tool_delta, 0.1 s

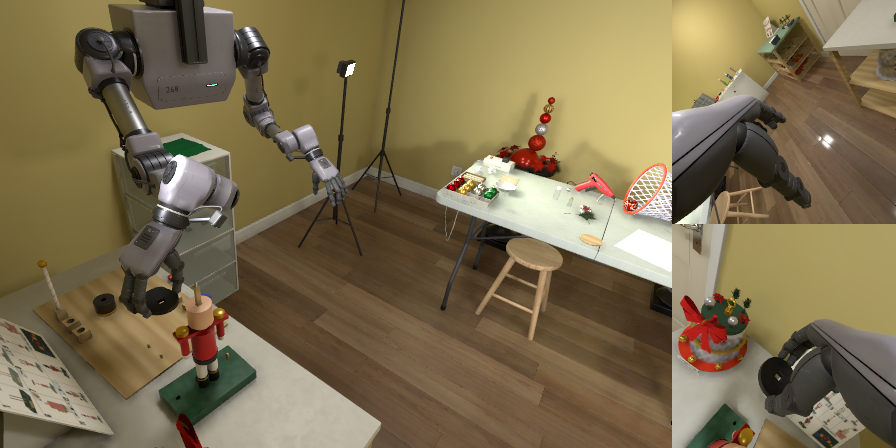R -282 513 553, -1 100 -2, -50 -2 -87, 55, tips 14 8 124, 23 79 125, 5 77 125, -12 43 55, -28 40 50. L 11 659 1283, 15 99 1, -64 9 76, 96, tips 15 12 123, 26 -105 124, 5 -106 125, -16 -106 122, -40 -102 103. Base. Camera 898, 4 51 86, 100 -7 0

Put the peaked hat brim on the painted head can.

R500501499500500500485t500509500i500499500m500492498r500499500l500500500 L501499500500500500500 B473545500
